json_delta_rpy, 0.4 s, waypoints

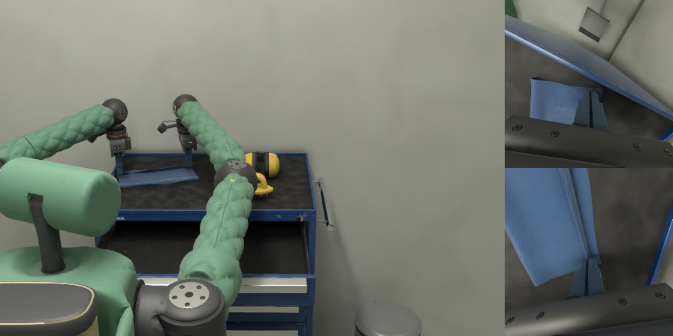R 1100 -121 987, 8 1 -100, 96 26 8, 2. L 1036 106 987, 0 0 -100, 97 26 0, 2. Camera -905 -383 1836, 92 2 -40, 2 -100 -1

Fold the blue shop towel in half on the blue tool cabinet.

{"right": {"position": {"x": 6.7, "y": 1.2, "z": -9.3}, "rotation": {"roll": -0.1, "pitch": -0.1, "yaw": 0.0}, "grip": 0.00}, "left": {"position": {"x": 6.0, "y": 2.7, "z": -8.7}, "rotation": {"roll": 0.2, "pitch": -0.1, "yaw": 0.0}, "grip": 0.00}}
